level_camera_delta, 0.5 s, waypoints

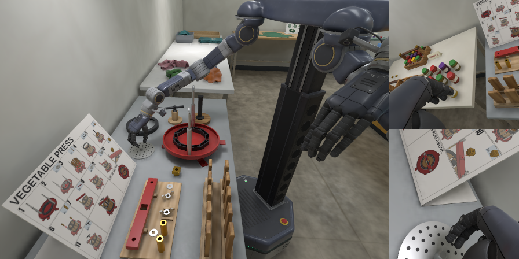R -254 614 809, 0 100 0, -76 0 -65, 26, tips 15 26 125, 23 68 125, 6 68 125, -10 40 66, -21 39 60. L 269 240 333, 0 100 0, 89 0 45, 96, tips 15 12 123, 21 -106 124, 4 -106 125, -13 -107 122, -28 -104 102. Base. Camera 666, 1 55 83, 100 -1 0

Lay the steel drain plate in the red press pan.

R499526499500499500488t500507500i500495500m500495500r500500500l500500500 L500500500500500500500 B500500500
